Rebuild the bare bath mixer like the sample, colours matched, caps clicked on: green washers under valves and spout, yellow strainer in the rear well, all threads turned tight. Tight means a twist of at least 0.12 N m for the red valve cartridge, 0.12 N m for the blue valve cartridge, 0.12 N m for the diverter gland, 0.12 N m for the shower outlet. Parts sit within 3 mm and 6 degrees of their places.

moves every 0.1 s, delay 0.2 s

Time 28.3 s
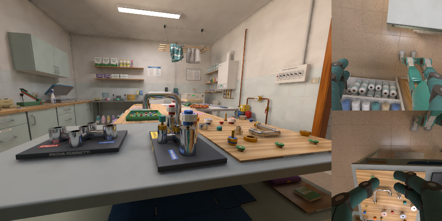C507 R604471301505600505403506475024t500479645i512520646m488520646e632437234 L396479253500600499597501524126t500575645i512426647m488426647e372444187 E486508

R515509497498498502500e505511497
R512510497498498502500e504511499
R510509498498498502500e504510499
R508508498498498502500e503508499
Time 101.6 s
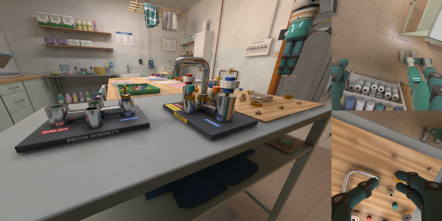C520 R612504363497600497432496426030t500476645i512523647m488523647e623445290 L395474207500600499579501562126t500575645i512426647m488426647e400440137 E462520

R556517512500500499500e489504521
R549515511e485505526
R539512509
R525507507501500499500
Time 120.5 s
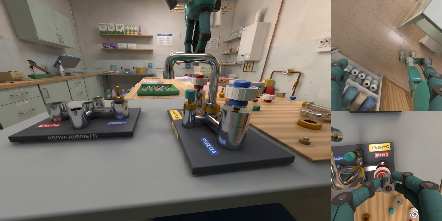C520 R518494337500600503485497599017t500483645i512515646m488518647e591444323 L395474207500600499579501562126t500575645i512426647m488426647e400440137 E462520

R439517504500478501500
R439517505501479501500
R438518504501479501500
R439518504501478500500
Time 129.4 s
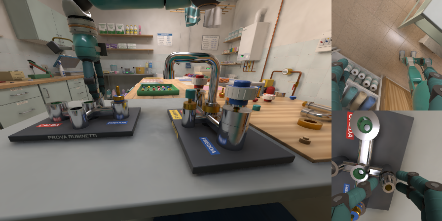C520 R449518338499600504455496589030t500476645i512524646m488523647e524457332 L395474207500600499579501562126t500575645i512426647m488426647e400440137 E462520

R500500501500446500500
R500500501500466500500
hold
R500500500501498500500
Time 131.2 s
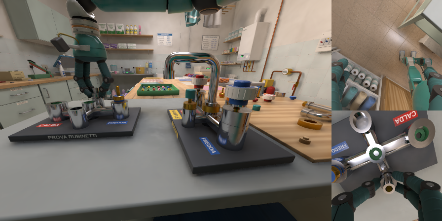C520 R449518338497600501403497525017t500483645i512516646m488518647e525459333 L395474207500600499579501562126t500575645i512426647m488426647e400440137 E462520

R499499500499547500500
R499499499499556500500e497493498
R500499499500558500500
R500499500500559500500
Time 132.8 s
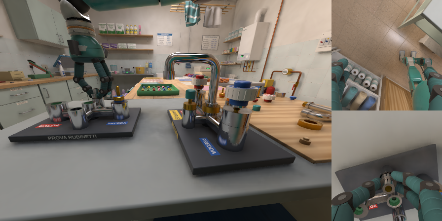C520 R448519339503600500597497476016t500484644i512515645m488518647e520455330 L395474207500600499579501562126t500575645i512426647m488426647e400440137 E462520

R500499499499559500500
R500499498500559500500
R500499498500559500500
R500499498500559501500
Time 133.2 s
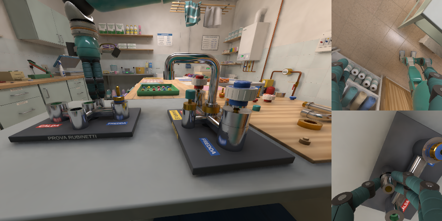C520 R448519339502600497542497409016t500484644i512515645m488518647e521453330 L395474207500600499579501562126t500575645i512426647m488426647e400440137 E462520

R500499498500558501500
R500499499499558501500
R499499499499559500500
R499499499500559500500t500534479i500475488m500468484
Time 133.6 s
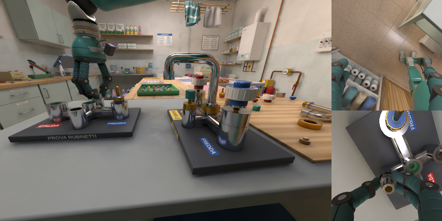C520 R449519339499600497457497410016t500484644i512515645m488518647e523451330 L395474207500600499579501562126t500575645i512426647m488426647e400440137 E462520

R499499499500555500500t500535479e501488497
R499499499500535501500t500536477i500473486m500467482
hold
R500499500500502500500
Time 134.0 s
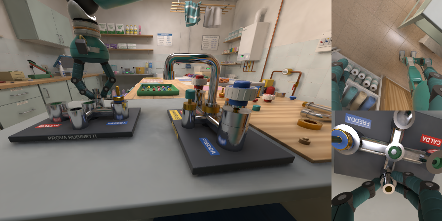C520 R449519338497600499405497469016t500484644i512515645m488518647e524448330 L395474207500600499579501562126t500575645i512426647m488426647e400440137 E462520

hold
Rt500529484i500479490m500474488
Rt500510496i500493497m500491497
Rt500499500i500501500m500501500
Rt500498500i500502500m500502500
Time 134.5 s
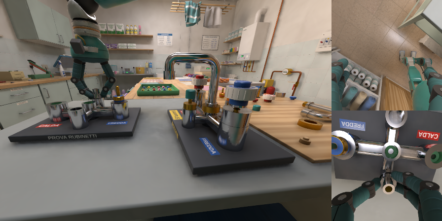C520 R449519338497600500403497474016t500483644i512515646m488518647e524447330 L395474207500600499579501562126t500575645i512426647m488426647e400440137 E462520

Rt500497500i500503500m500503500
Rt500497500i500503500m500503500
Ri500503500
Rt500498500i500503500m500502500
Rt500498500i500503500
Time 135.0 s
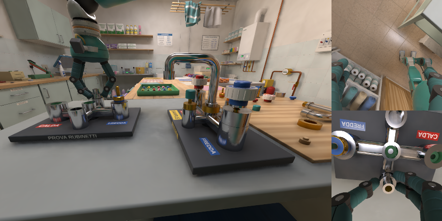C520 R449519338497600500403497474026t500479645i512520646m488522647e524447330 L395474207500600499579501562126t500575645i512426647m488426647e400440137 E462520

Rt500498500
R500500500500496500500i500502501
R500500500500475500500
R499500501500454500500
R499500501500444500500
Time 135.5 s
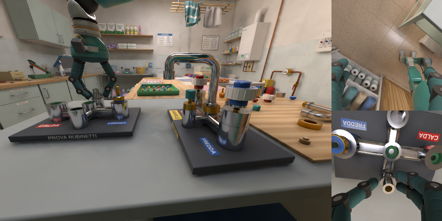C520 R449519338497600499406497467030t500476645i512523646m488523647e524447330 L395474207500600499579501562126t500575645i512426647m488426647e400440137 E462520

R499499501501441500500
R499499501501441500500
R499499500501442499500t500499501
R499499500501441499500
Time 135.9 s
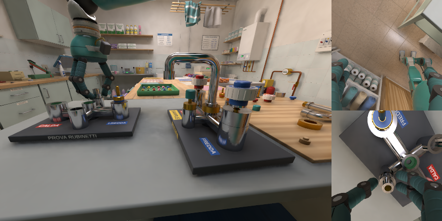C520 R449519339498600497462497408030t500476645i512524647m488523647e523450330 L395474207500600499579501562126t500575645i512426647m488426647e400440137 E462520

R499500500500441500500
R499500500500442500500
R500500499501442500500
R500500499501441500500
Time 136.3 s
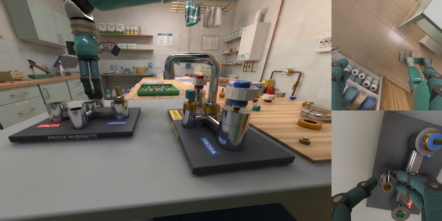C520 R448518339502600497547497412031t500475646i512524647m488523647e521453330 L395474207500600499579501562126t500575645i512426647m488426647e400440137 E462520

R499500499500441500500
R499500499500441500500e498499499
R500500499501441500500
R500499499501442500500
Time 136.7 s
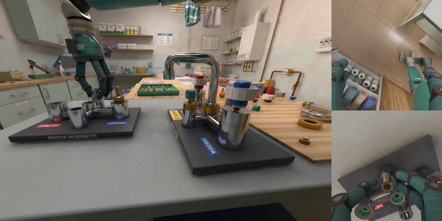C520 R448518338503600499598497480032t500475646i512524647m488523647e520455330 L395474207500600499579501562126t500575645i512426647m488426647e400440137 E462520

R501501499500442500500
R500500500500441500500
R501500500501441500500
R501500499501441500500
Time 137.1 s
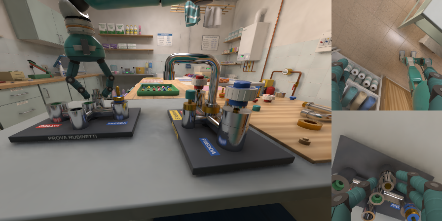C520 R448518338502600502577497563031t500475646i512524647m488523647e521456330 L395474207500600499579501562126t500575645i512426647m488426647e400440137 E462520

R501500500500442500500
R501500500500442500500
R501500500501441500500
R501500501501441500500
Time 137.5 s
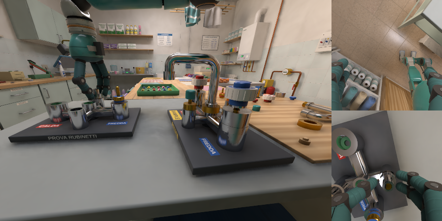C520 R448518338500600503500497600031t500475646i512524647m488523647e523457331 L395474207500600499579501562126t500575645i512426647m488426647e400440137 E462520

R501500500500442499500e503500501
R500500500500442499500
R500499501501445500500
R500500501500465500500
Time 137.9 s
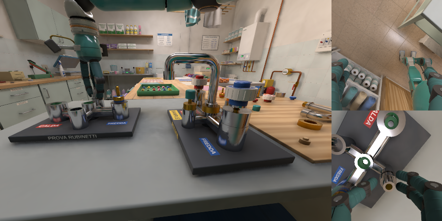C520 R449518338498600502423497564031t500475646i512524647m488523647e525458332 L395474207500600499579501562126t500575645i512426647m488426647e400440137 E462520

R500500500500488500500
R500500500
hold
Rt500505500i500495500m500495500
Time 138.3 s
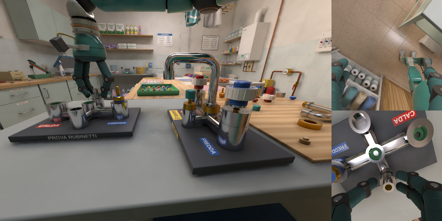C520 R449518338497600501404497527031t500475646i512524647m488523647e525459332 L395474207500600499579501562126t500575645i512426647m488426647e400440137 E462520

Rt500506500i500494500m500494500
Rt500506500i500494500m500494500
Rt500506500i500494500m500494500
Rt500502499i500499499m500498499
Rt500516493i500488495m500488495
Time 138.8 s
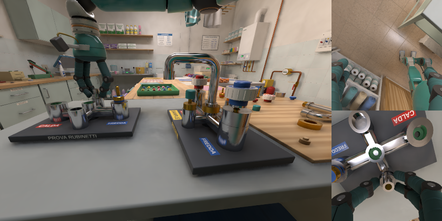C520 R449518338497600501404497527022t500480646i512519647m488519647e525459332 L395474207500600499579501562126t500575645i512426647m488426647e400440137 E462520

Rt500530483i500476489m500476489
Rt500539475i500468484m500468484
R500500499500504500500t500536478i500470486m500471486
R500499499500524500500t500530483i500475488m500476489
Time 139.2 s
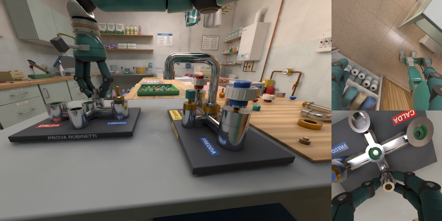C520 R449518338497600501404497527017t500483645i512518646m488516646e525459332 L395474207500600499579501562126t500575645i512426647m488426647e400440137 E462520

R500499499499546500500t500527486i500477490m500479491
R499499499499556500500
R499499499500559500500
R499499499500559500500e496494498
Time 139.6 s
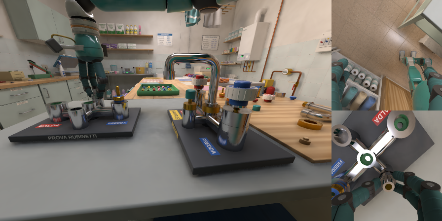C520 R449518338497600502419497559017t500483645i512517646m488516646e525459332 L395474207500600499579501562126t500575645i512426647m488426647e400440137 E462520

R499500500499559500500t500531483i500474488m500476489
R499500500499559500500
R499499500500559500500t500532481i500473487m500475488
R500499500500559500500
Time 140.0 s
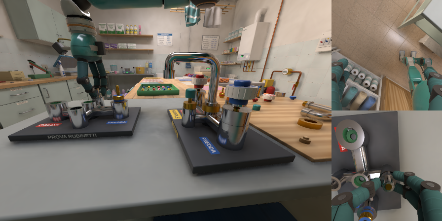C520 R448518338500600503505497600017t500483645i512517646m488516646e523457331 L395474207500600499579501562126t500575645i512426647m488426647e400440137 E462520

R500500501500559500500
R500500501500559500500t500534480i500471486m500474487e497494497
R500499501500559501500t500537477i500469484m500471485
R501500501499559501500
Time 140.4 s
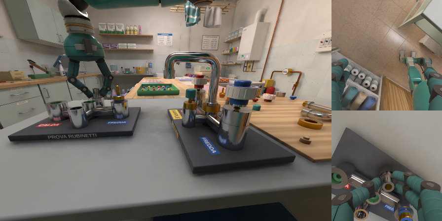C520 R448518338503600502581496559016t500483645i512517646m488516646e521456330 L395474207500600499579501562126t500575645i512426647m488426647e400440137 E462520

R501500501499559500500
R501499501499559500500
R502499500500559500500
R502499500500558500500
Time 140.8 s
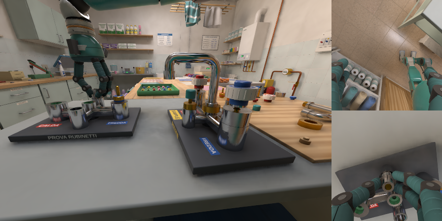C520 R448518338504600499597496474016t500483645i512517646m488515646e520455330 L395474207500600499579501562126t500575645i512426647m488426647e400440137 E462520

R502499500499558500500
R502499500499559500500
R502499499500559500500e505492500
R502499499500559500500
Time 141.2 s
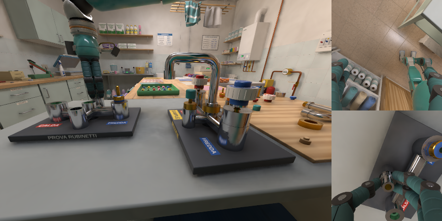C520 R448518339502600497552497414016t500483645i512517646m488515646e521454330 L395474207500600499579501562126t500575645i512426647m488426647e400440137 E462520

R502499498500559500500
R502499498499558501500
R501499498499558501500
R501499498499559500500
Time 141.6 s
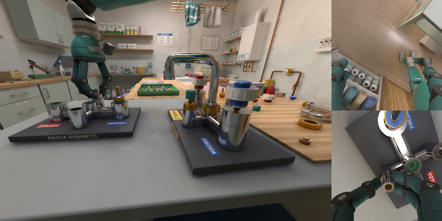C520 R448519339499600498456497410016t500483645i512517646m488515646e522451330 L395474207500600499579501562126t500575645i512426647m488426647e400440137 E462520

R501499498500555500500e501489498
R500499498500534500500
R500499498500512500500
hold
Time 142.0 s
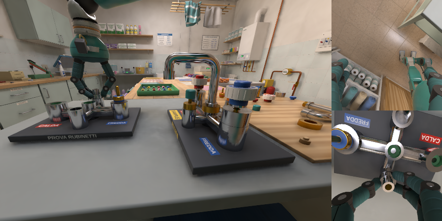C520 R449519339497600500404497471016t500483645i512517646m488515646e524448330 L395474207500600499579501562126t500575645i512426647m488426647e400440137 E462520

hold
Rt500529484i500476489m500478490
Rt500510496i500491497m500492497
Rt500499500i500501500m500501500
Rt500498500i500502500m500502500
Rt500498500i500503500m500503500
Rt500497500i500503500m500503500
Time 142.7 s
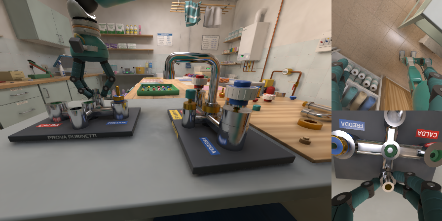C520 R449518338497600500403497476020t500481645i512519646m488517646e524447330 L395474207500600499579501562126t500575645i512426647m488426647e400440137 E462520

Rm500503500
hold
Rt500499500i500501500m500502500
Rt500498500i500501500m500502500
R500500501500496500500i500501500m500502500
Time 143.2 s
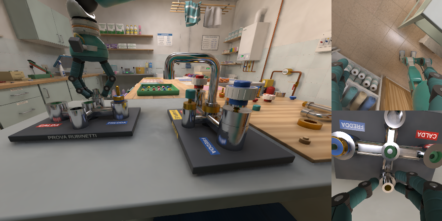C520 R449518338497600500403497475027t500478645i512522646m488521646e524447330 L395474207500600499579501562126t500575645i512426647m488426647e400440137 E462520

R500500501500479500500
R500500500500460500500
R500500500500451500500
R499500500501449500500
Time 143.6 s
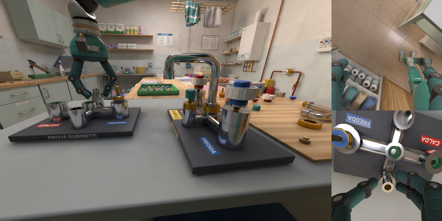C520 R449518338497600499411497454030t500476645i512523647m488523647e524448330 L395474207500600499579501562126t500575645i512426647m488426647e400440137 E462520

R499501500501449500500
R500500500500449500500
R500500500500448500500
R499500500501448500500
